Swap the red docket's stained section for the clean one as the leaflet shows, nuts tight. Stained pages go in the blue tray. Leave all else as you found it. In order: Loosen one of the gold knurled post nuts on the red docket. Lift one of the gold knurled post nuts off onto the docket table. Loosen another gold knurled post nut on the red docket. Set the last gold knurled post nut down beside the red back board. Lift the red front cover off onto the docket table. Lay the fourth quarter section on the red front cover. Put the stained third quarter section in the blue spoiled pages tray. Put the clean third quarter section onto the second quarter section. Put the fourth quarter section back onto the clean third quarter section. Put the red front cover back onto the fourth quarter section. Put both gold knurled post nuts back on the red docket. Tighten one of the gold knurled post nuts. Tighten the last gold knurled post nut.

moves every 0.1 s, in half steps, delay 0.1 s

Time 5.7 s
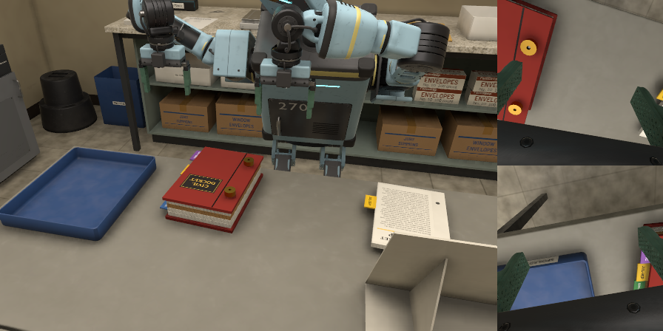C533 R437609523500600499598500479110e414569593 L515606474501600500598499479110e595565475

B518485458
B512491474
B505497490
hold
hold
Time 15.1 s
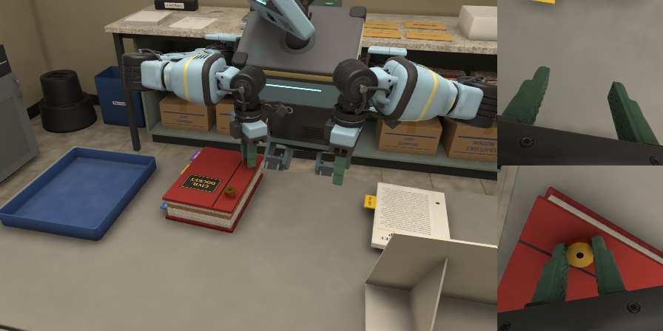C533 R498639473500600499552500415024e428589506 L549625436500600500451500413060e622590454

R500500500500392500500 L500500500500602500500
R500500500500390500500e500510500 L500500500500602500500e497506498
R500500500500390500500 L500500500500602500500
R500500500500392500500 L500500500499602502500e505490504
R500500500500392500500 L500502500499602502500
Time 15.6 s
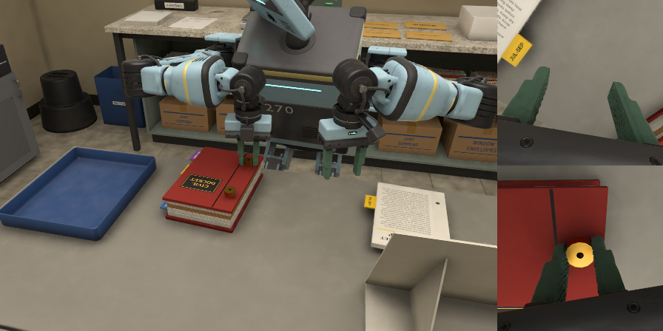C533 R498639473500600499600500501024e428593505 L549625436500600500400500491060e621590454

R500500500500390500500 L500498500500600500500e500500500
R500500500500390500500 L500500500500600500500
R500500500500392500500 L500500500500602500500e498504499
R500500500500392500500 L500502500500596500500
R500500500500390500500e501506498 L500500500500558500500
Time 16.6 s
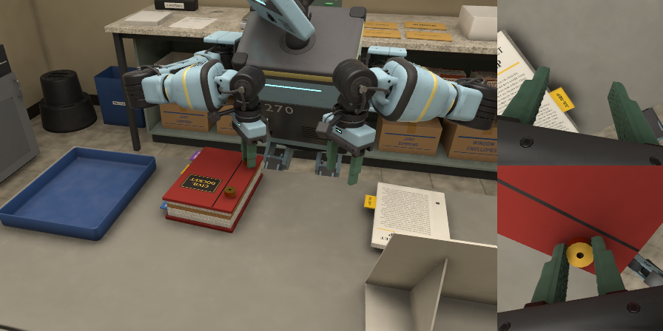C533 R498639473500600500452500587024e428599504 L549625436500600500450500586060e621590454

R500500500500392500500e498480503
R500500500500392500500
R500500500500392500500e500500500
R500500500500390500500
R502500501500390500500
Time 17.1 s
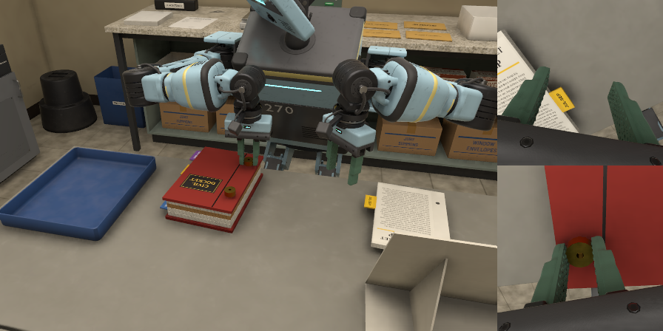C533 R498639473500600500400500503024e428598504 L549625436500600500450500586060e621591454

R500500500500392500500
R500500500500390500500e501508498
R500500500500398500500
R500500500500438500500
R500500500500478500500
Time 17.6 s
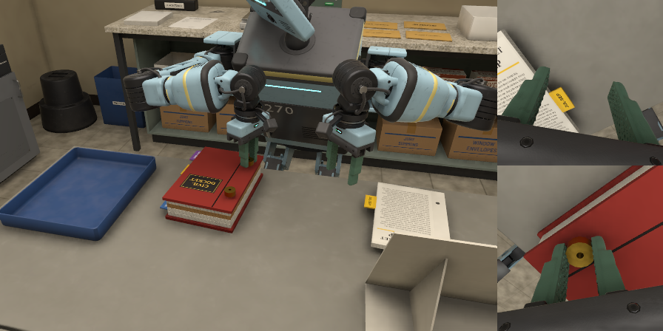C533 R498639473500600500442500418024e429601503 L549625436500600500450500586060e621591454

hold
hold
R500500500500546500510e499492502
R500500500500592500500
R500500500500608500500
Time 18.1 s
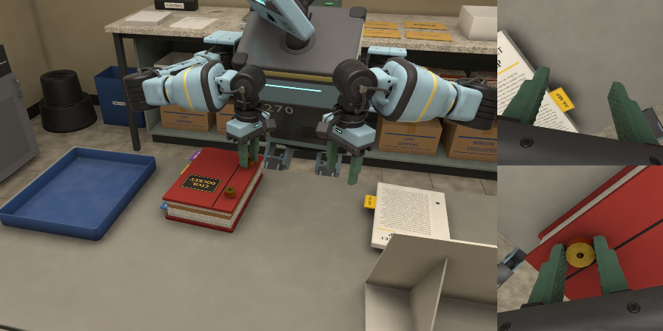C533 R498639473500600500426500433034e429601503 L549625436500600500450500586060e621590454

R500500500500608500500e499490502
R500500500500608500500
R500500500500608500500e498484503
R499500502500608500500
R500500500500608500500 L500500500
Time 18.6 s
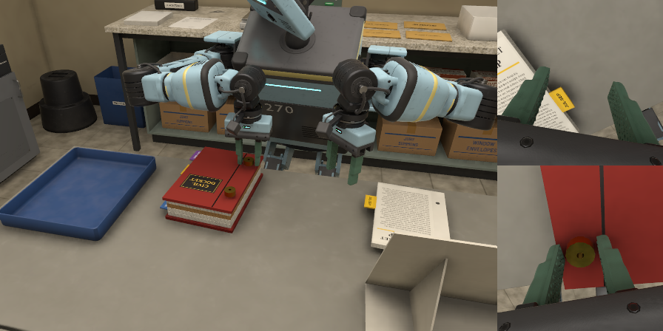C533 R498639473500600500404500528034e428598504 L549625436500600500450500586060e621590454

R500500500500608500500
R500500500500608500500e502484501
R500500500500608500500
R500500500500608500500
R500498500500608500500e502488501
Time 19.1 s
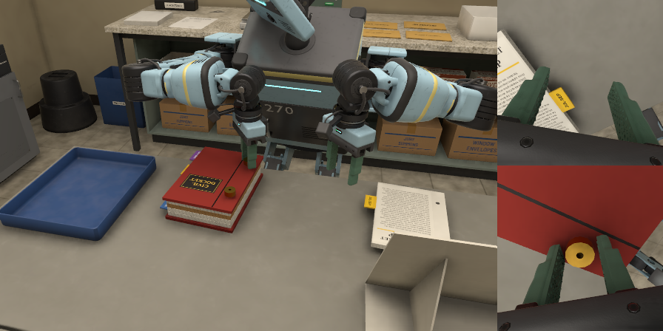C533 R498639473500600499475501597034e428595505 L549625436500600500450500586060e621591454

R500500500502608501500
R500500500500608500500e499484502
R500500500500608500500
R500500500500608500500e499482504
R500502500500608500500
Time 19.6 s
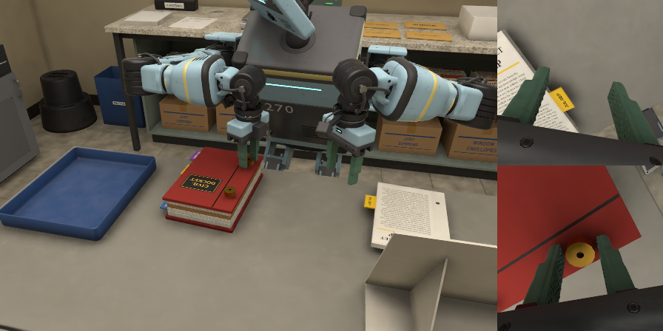C533 R498639473500600500577500564034e428590505 L549625436500600500450500586060e621590454

R500498500500608500500
R500498500500608500500e499482504
R500500500500610500500
R500500500500610500500
R500500500500608500500e502482504
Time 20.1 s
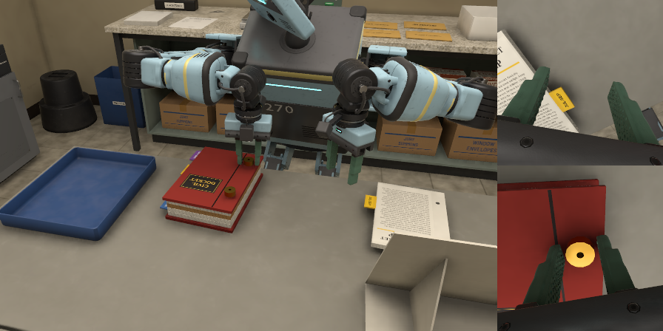C533 R498639473500600500597500477034e428587506 L549625436500600500450500586060e621590454

R500500500500608500500
R500500500500608500500
R500500500500608500500e500478507
R500500500500608500500
R500500500500592500466
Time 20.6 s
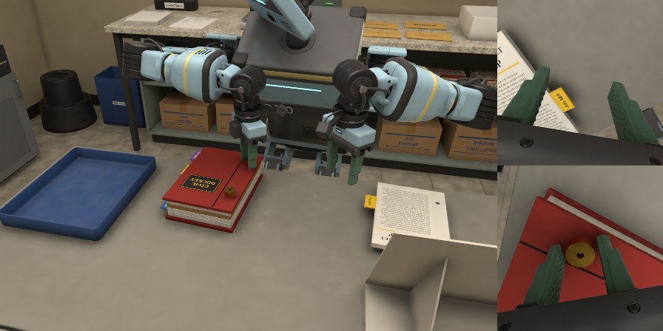C533 R498639473500600500521500402034e429581507 L549625436500600500450500586060e621590454

R500500500500516500500
R500500500500436500500
R500500500498398499500e497514498
R500500500498390499500
R500500500500390500500
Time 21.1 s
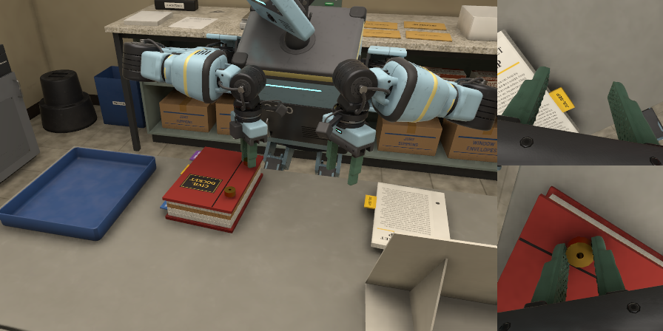C533 R498639473500600500555500416024e429583507 L549625436500600500450500586060e621590454

R500500500500392500500
R500500500500392500500e501514496
R500500500500390500500
R500500500500390500500
R500500500500392500500e500514497
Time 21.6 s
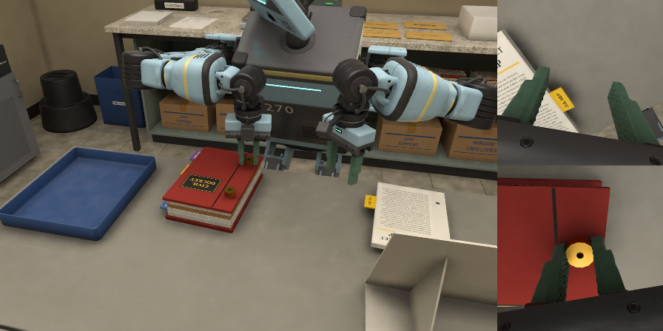C533 R498639473500600500599500515024e428589506 L549625436500600500450500586060e621590454

R500500500500392500500
R500500500500390500500
R500500500500390500500e500514497
R500500500500390500500
R500500500500392500500e498512499
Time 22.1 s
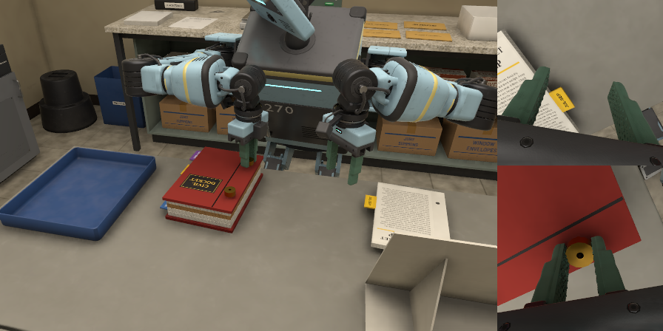C533 R498639473500600499547501588024e428592505 L549625436500600500450500586060e621590454

R500500500500392500500
R500500500500390500500
R500500500500390500500e501506498
R500500500500392500500
R500500500500392500500
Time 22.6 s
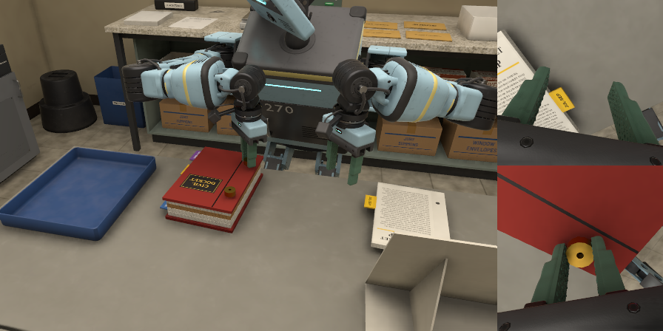C533 R498639473500600499448501586024e428595504 L549625436500600500450500586060e621590454

R500500500500390500500
R500500500500390500500e501508498
R500500500500392500500
R500500500500392500500
R500500500500390500500
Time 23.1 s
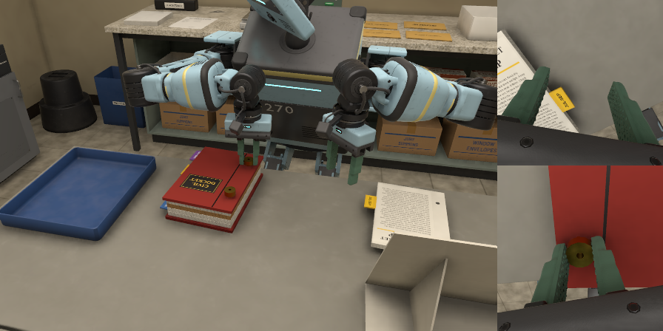C533 R498639473500600499400500500024e428598504 L549625436500600500450500586060e621590454

R500500500500390500500e501508498
R500500500500392500500
R500500500500400500500
R500500500500436500500
hold
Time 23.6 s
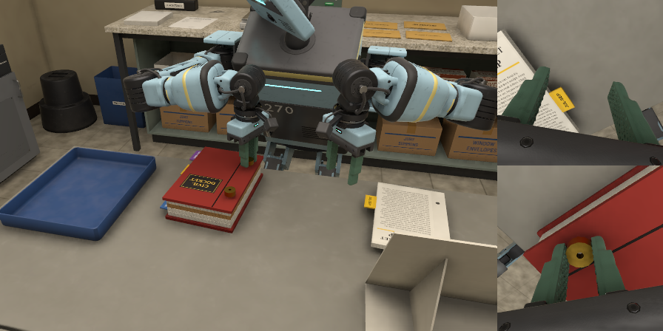C533 R498639473500600500443500418024e429601503 L549625436500600500450500586060e621591454

R500500500500496500500
hold
hold
R500500500500546500510e499488502
R500500500500592500500
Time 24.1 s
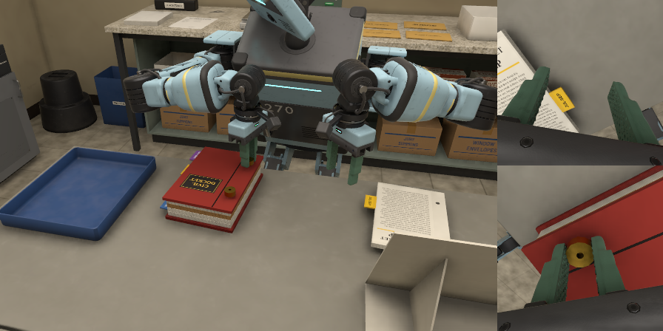C533 R498639473500600500436500423031e429601503 L549625436500600500450500586060e621591454

R500500500500608500500
R500500500500610500500e499490502
R500500500500610500500
R500498500500608500500
R499500502502610501500e498484503
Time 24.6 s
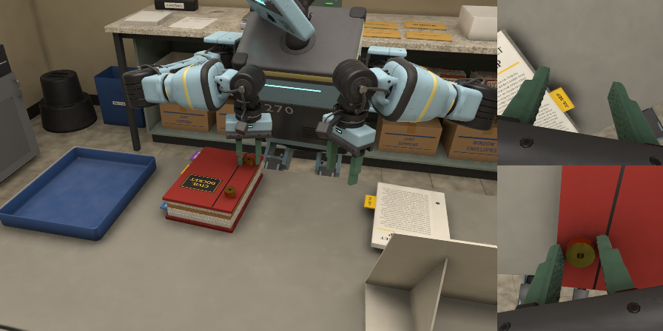C533 R498639473500600499400500505034e428599504 L549625436500600500450500586060e621591454

R500500500502610501500
R500500500500608500500
R500500500500608500500
R500500500500610500500e498486503
R500500500500610500500
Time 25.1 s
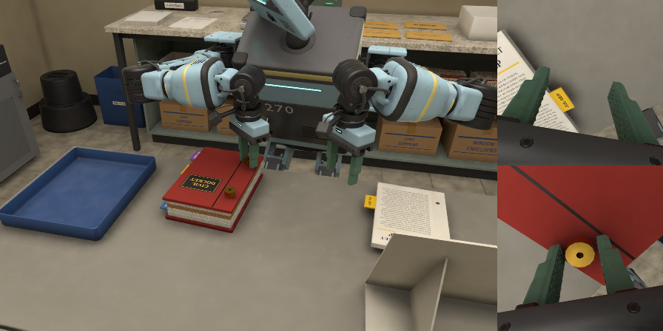C533 R498639473500600500463500593034e428595504 L549625436500600500450500586060e621590454

R500500500500608500500
R500500500500608500500e502484501
R500500500500610500500
R500498500500610500500
R500500500502608501500e500484503
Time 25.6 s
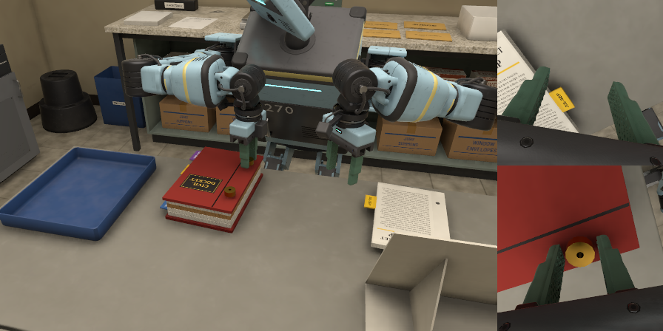C533 R498638473500600499561500579034e428592505 L549625436500600500450500586060e621590454

R500500500500608500500
R500500500500608500500
R500500500500610500500e500486503
R500500500500610500500
R500500500500608500500e501478506
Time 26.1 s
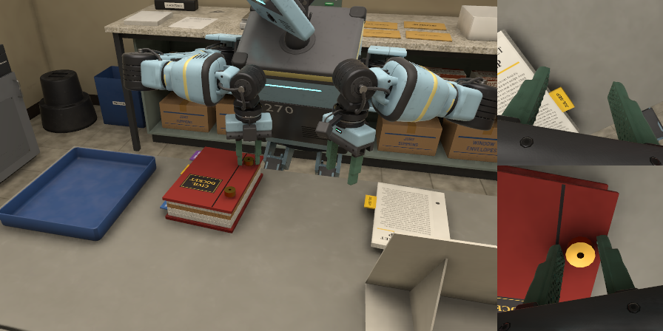C533 R498638473500600499600500498034e428588506 L549624436500600500450500586060e621590454

R500500500500608500500
R500498500500610500500
R500500500500610500500
R500500500500608500500e501480506
R500500500500608500500
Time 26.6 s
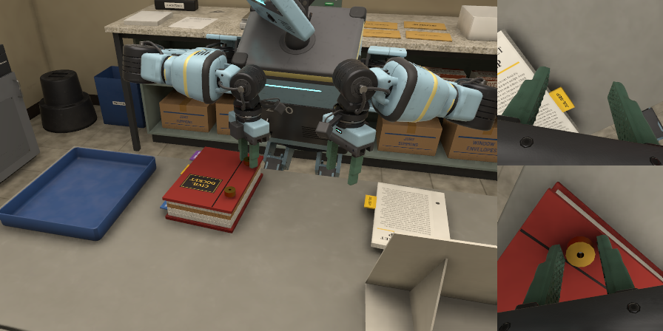C533 R498639473500600500549500413034e429584507 L549625436500600500450500586060e621591454

R500500500500594500466
R500500500500518500500e502494501
R500500500500436500500
R500500500500398500500
R500500500500390500500e498516496
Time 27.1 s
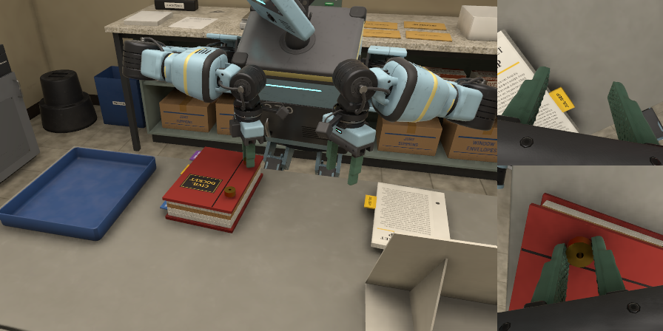C533 R498639473500600500545500411024e429583507 L549625436500600500450500586060e621590454

R500500500500390500500
R500500500500390500500
R500500500500390500500
R500500500501392498500e497516498
R500500500501392498500
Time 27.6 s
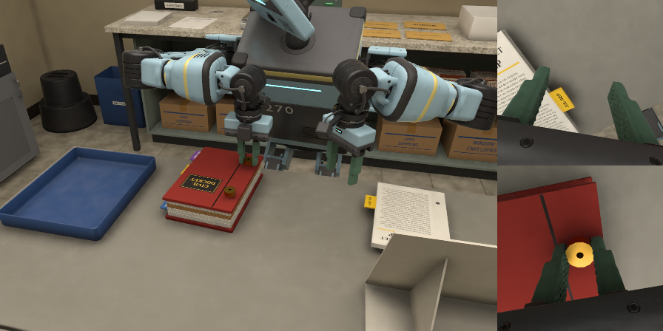C533 R498639473500600500599500483024e428587506 L549625436500600500450500586060e621590454

R500500500500390500500
R500500500500390500500e500514497
R500500500501392498500
R500500500501392498500
R500500500500390500500e500510497
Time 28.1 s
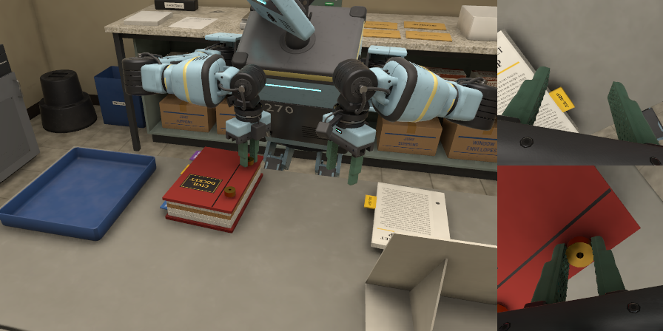C533 R498638473500600499565501576024e428591505 L549625436500600500450500586060e621590454

R500500500500390500500
R500500500500392500500
R500500500500392500500e502512497
R500500500500390500500
R500500500500390500500
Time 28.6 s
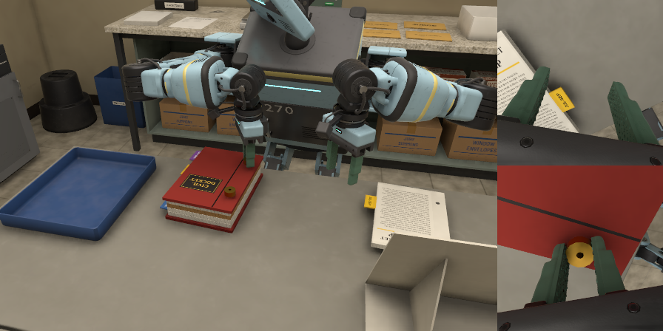C533 R498638473500600499468501595024e428595504 L549625436500600500450500586060e621591454

R500500500500392500500e501508498
R500500500500392500500
R500500500500390500500
R500500500500390500500e501508498
R500500500500390500500
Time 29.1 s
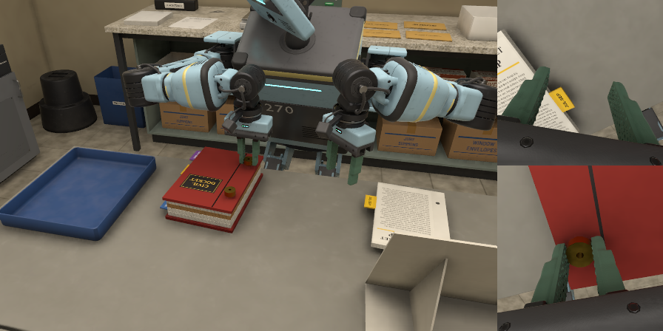C533 R498638473500600499402500520024e428598504 L549625436500600500450500586060e621590454

R500500500500392500500
R500500500500392500500
R500500500500390500500e504502498
R500500500500398500500
R500500500500438500500
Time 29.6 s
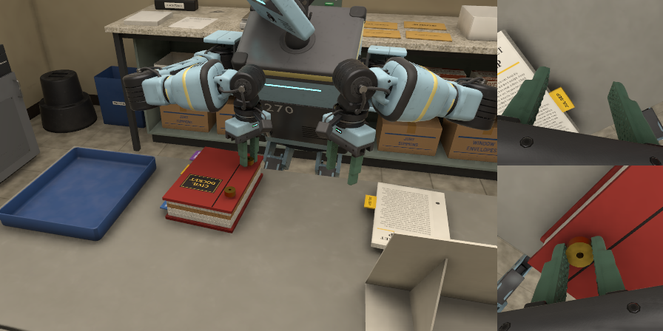C533 R498638473500600500432500427024e429601503 L549624436500600500450500586060e621590454

R500500500500478500500
hold
hold
R502500501500546500510
R502500501500592500500e499484502
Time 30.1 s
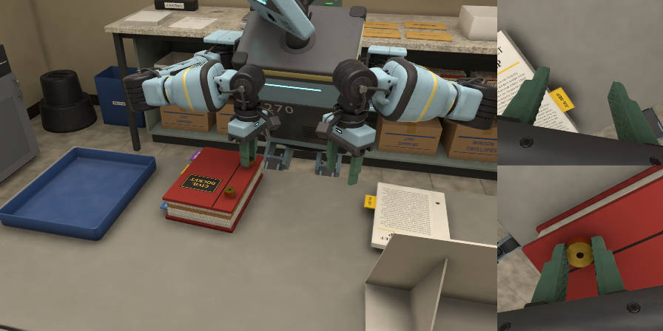C533 R498638473500600500443500418025e429601503 L549625436500600500450500586060e621590454

R500500500500608500500e495462506
R498498499500608500500
R498498499500608500500e499474504
R500502500500610500500
R500500500500610500500
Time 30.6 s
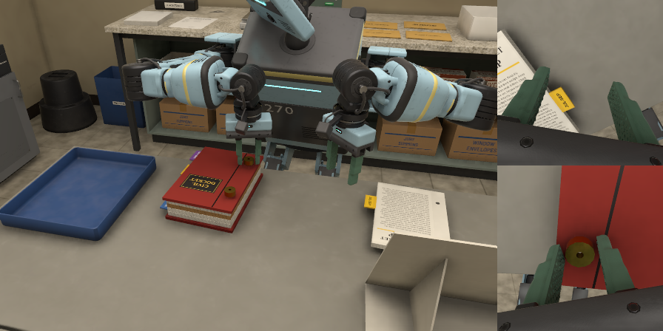C533 R498638473500600499400500505034e428595505 L549625436500600500450500586060e621591454

R500500500500608500500
R500500500500608500500e499484504
R500500500500610500500
R500500500500610500500
R500500500500608500500e499482504
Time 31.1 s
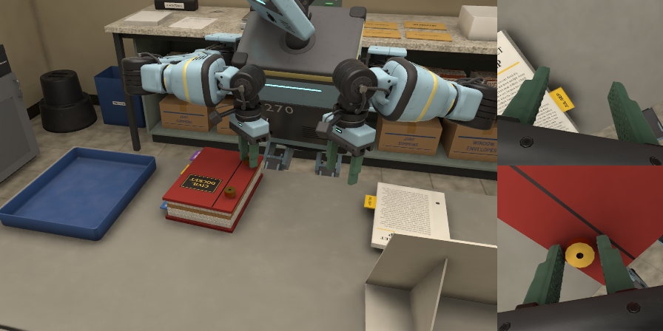C533 R498638473500600499463501593034e428591505 L549625436500600500450500586060e621590454

R500498500500608500500
R500500500500608500500
R502500501501610498500e503484502
R500500500501610498500
R500500500500608500500
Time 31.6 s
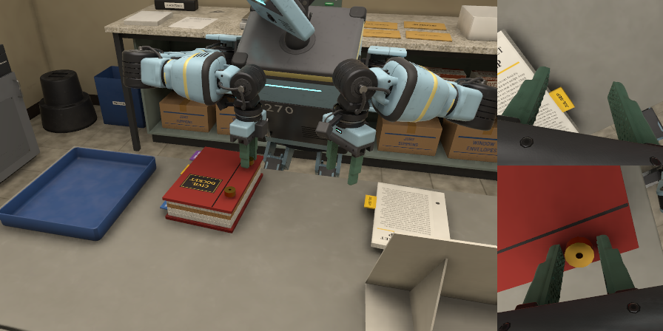C533 R498638473500600500553500585034e428587506 L549625436500600500450500586060e621590454

R500500500500608500500
R500500500500608500500
R500500500500608500500
R500500500500610500500
R500500500500610500500e504478505
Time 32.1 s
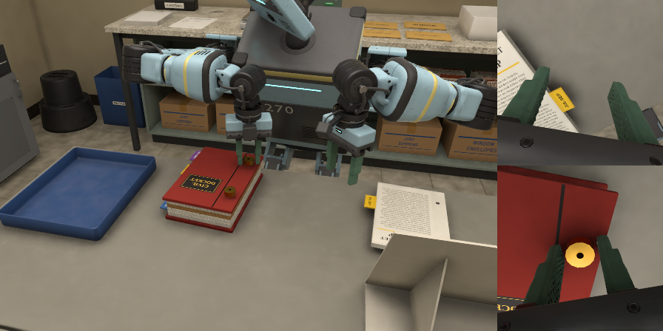C533 R498638473500600499600500499034e428584507 L549625436500600500450500586060e621590454

R500500500500608500500
R500498500500608500500
R500500500501610498500e502478507
R500500500500610500500
R500500500500608500500
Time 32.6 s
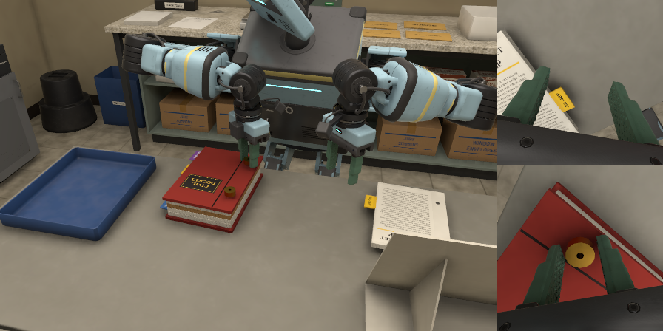C533 R498638473500600500540500408034e430577508 L549625436500600500450500586060e621590454

R500500500500592500466e502480507
R498500499500518500500
R500498500500436500500
R500500500500398500500e494522495
R500500500500390500500
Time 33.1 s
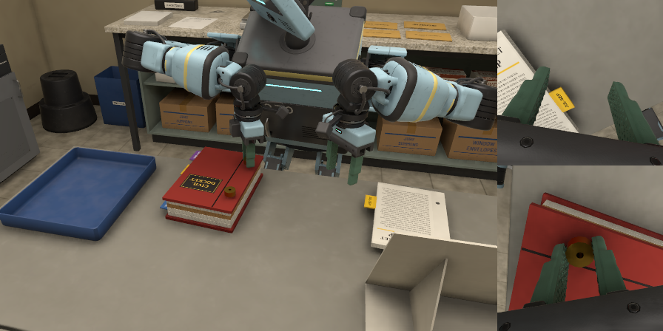C533 R498638473500600500545500411025e430577508 L549625436500600500450500586060e621591454

R500500500500390500500e494522495
R500500500501390498500
R500500500501390498500e499518494
R500500500500392500500
R500500500500392500500
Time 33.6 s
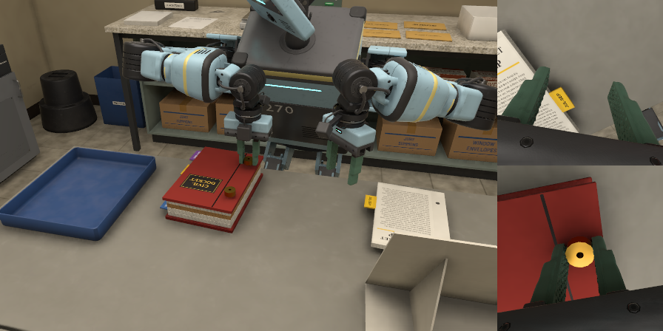C533 R498638473500600500599500484025e429582507 L549625436500600500450500586060e621590454

R500500500500390500500e498518496
R499500502500390500500
R499500502500392500500
R500500500500392500500e501514496
R500500500500390500500
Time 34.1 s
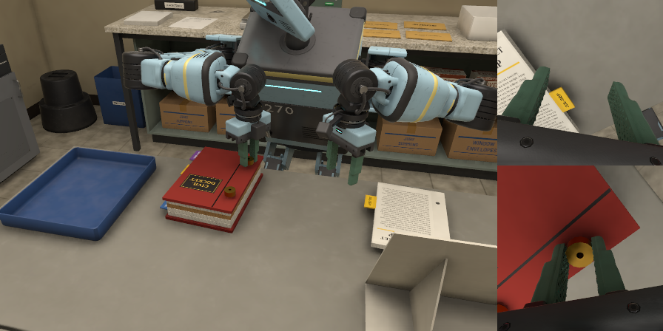C533 R498638473500600500565500576024e428588506 L549625436500600500450500586060e621591454

R500500500500390500500
R500500500500392500500e498510499
R500500500500392500500
R500500500500390500500
R500500500501390498500
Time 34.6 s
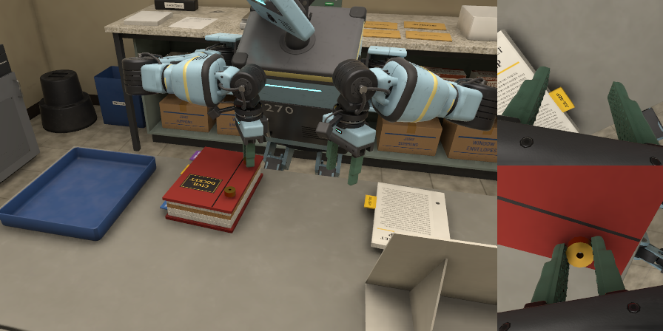C533 R498638473500600499458500591024e428592505 L549625436500600500450500586060e621591454

R500500500501392498500e498512499
R500500500500392500500
R500500500500390500500
R500500500500390500500e501508498
R500500500500392500500
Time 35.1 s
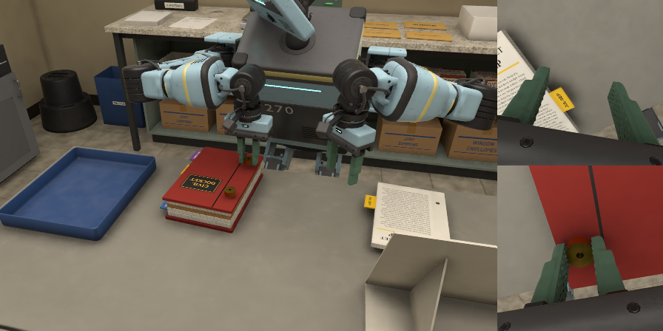C533 R498638473500600499402500520024e428596504 L549625436500600500450500586060e621591454

R500500500500392500500
R500500500500390500500
R500500500500390500500e501506498
R500500500500398500500
R500500500500436500500
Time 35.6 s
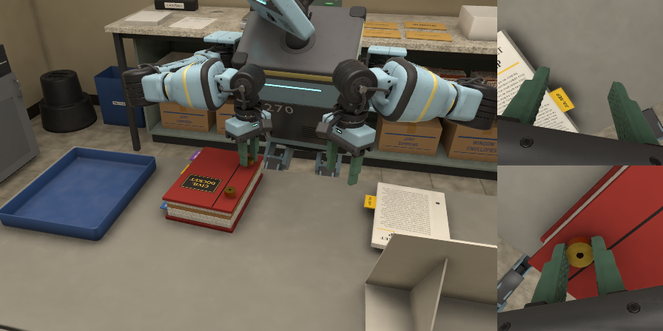C533 R498638473500600499432500427024e429598504 L549625436500600500450500586060e621590454

hold
hold
hold
R500500500500542500510
R500500500500586500500
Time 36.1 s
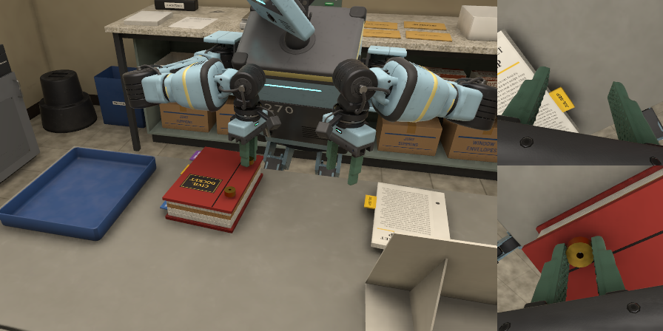C533 R498638473500600499443500418024e429599504 L549625436500600500450500586060e621590454

R500500500500602500500e498484503
R500500500500602500500
R500498500500602500500
R500500500500602500500
R500500500500600500500e502486501
